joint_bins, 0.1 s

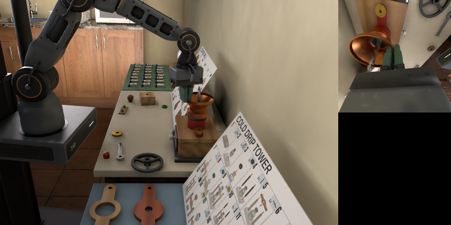R joints -7 26 92 0 62 69, 542 60 202, 2 0 -100, -88 -47 -2, 5. Torso joints 442. Base. Camera 574 -840 547, -9 91 -41, 99 11 3

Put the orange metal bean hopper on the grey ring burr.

128 130 129 128 125 128 0 128 128 128 128
